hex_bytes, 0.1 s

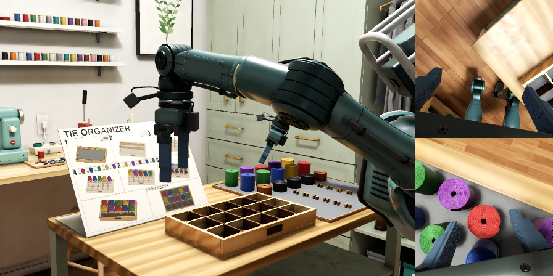R 219 348 1713, -41 91 9, 23 0 97, 68. L -61 201 875, 0 100 0, 21 0 98, 110. Base. Camera 443, 0 16 99, 100 -2 0

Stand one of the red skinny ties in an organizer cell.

7E97F984980080080060F800800800800800800000800800800
